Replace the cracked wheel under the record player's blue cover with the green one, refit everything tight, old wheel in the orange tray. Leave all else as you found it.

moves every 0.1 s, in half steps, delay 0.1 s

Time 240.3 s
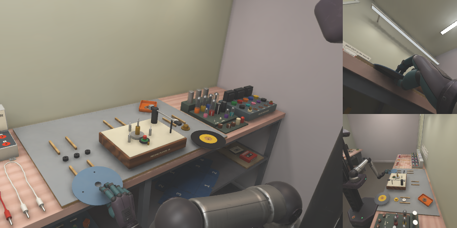C524 R460655421433502574498400501014t515531625i524561625m506560625r490540566l479539559e516605348

Rt500506498i500498499m500498499r500500497l501500497
Rt500505499i500499500m500499500r500500497
Rl501501498
Ri499499500r500500497l500500498
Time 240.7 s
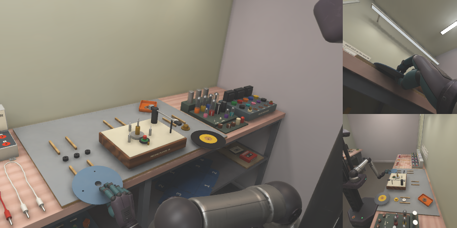C524 R460655422433502574498400501005t515537623i524558624m507557624r490540563l479539556e516605349

Rt500505499i499498500m500499500l500500498
Rt500505499m500498500r500500497l500500498
Rt500506499l500501498
Ri500499499r499501497l500501498
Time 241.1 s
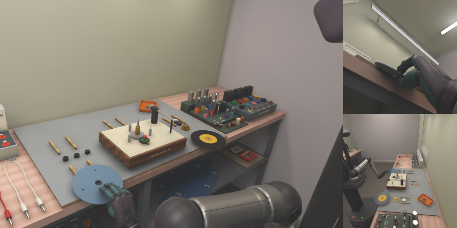C524 R460655422433502574498400501002t515539623i523556625m506556624r491540560l479540554e516605349

Rt501506498i500498499m500498499
Rl500501499
Rr500501499l500501499
Rt500506498i500499500m499499500
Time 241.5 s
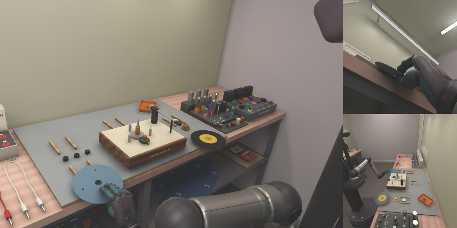C524 R460655422433502574498400501000t516540623i523555624m507554624r490541557l478541552e516605349

R503496500r500501499
R503490500r500501499
R503484500
R502478499
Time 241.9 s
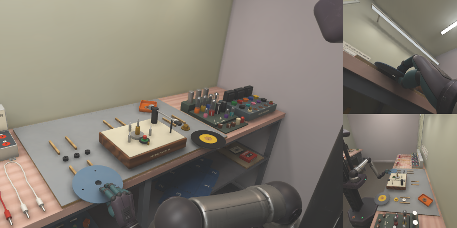C524 R460655422433502574498400501000t516540623i523555624m506554624r490543556l478542551e516605349

R502478499
R503482500m500499500
hold
Ri500498500
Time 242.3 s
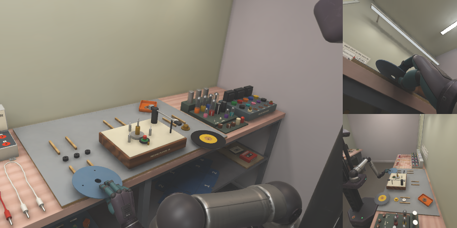C524 R460652422433502574498400501000t516539623i523556624m506553624r490543556l478542551e517602348

hold
hold
R502496499501500502500t500511496i499495498m500497498r500500501
R502492499503500503500t500514495i499494498m500496498
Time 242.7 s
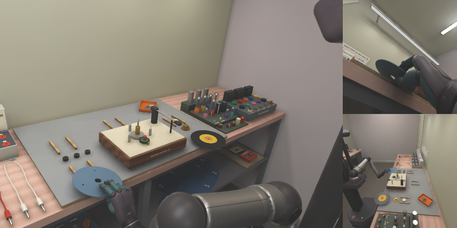C524 R460651422433502574498400501000t516539624i523556625m506553624r490543556l478542551e517601348

R502490499i499494497
R503486500503500503500t500515495
R504478499500500500500i499493498m500497499
R504466499496500498500i499493498
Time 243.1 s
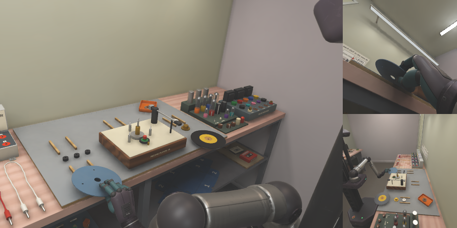C524 R460650422433501574499400500000t516540624i523555624m506552623r490543556l478542551e517601348

R504456499493500495500
R506448501492500494500
R507434505493498495500
R511414509496496498500
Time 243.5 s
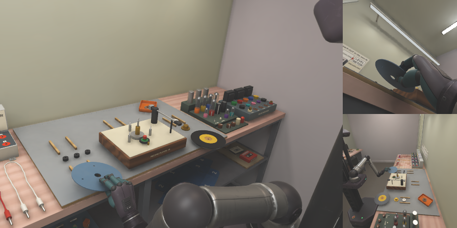C524 R460644422433505574497400503000t516540624i524555625m506552623r490543556l478542551e520593348

R513394515499494498500e548412501
R515382518500494500500
R520378527501492502500
R525384539501492502500
